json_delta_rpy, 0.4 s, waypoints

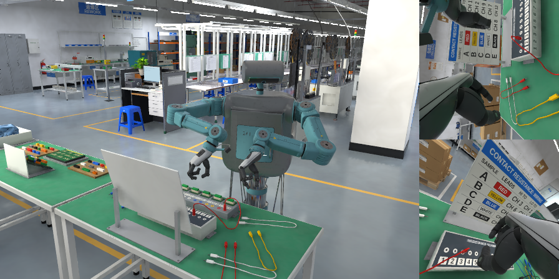R 520 -164 238, -1 0 -100, 73 -68 -1, 11, tips 18 28 106, 17 65 108, 6 43 74. L 518 76 248, 40 40 -82, -71 71 0, 14, tips 15 -26 125, 15 -68 126, 6 -44 74. Base. Camera 1801 332 832, -90 -32 -28, -33 94 1

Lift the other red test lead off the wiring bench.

{"right": {"position": {"x": -0.4, "y": -0.3, "z": 0.2}, "thumb": {"thumb_x": 0.0, "thumb_y": -0.5, "thumb_z": 0.5}, "index": {"index_x": -0.1, "index_y": -0.5, "index_z": 0.0}, "middle": {"middle_x": 0.0, "middle_y": 0.1, "middle_z": 0.2}}, "left": {"position": {"x": -0.5, "y": -0.4, "z": 0.3}, "thumb": {"thumb_x": 0.2, "thumb_y": -0.1, "thumb_z": 0.0}, "index": {"index_x": -0.2, "index_y": -0.1, "index_z": 0.0}, "middle": {"middle_x": -0.1, "middle_y": -0.3, "middle_z": -0.3}}, "base": {"forward": 35.5, "left": 91.8, "turn_left": 0.2}}
